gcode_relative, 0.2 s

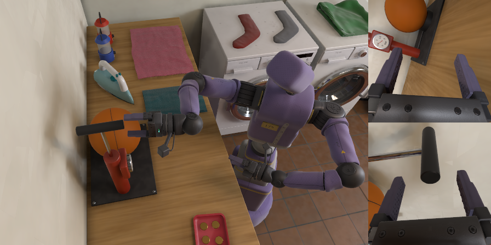R 448 -441 1270, 39 -92 0, -1 0 100, 68. L 276 -129 974, -18 -97 -13, -34 19 -92, 68. Camera 834 -152 1904, -57 -19 -80, -34 94 2

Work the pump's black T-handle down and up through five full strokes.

T1 G91 G1 X-15.4 Y37.3 Z-0.5
T2 G91 G1 X0.1 Y0.0 Z0.0
